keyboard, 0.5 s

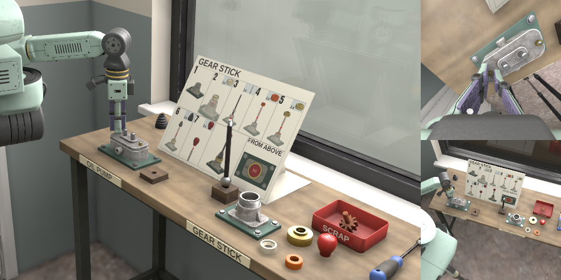R -233 624 1501, 0 100 0, 17 0 -99, 11. Base. Camera 700, 2 40 92, 100 -5 0

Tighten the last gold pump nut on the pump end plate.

> w1 q47 z3
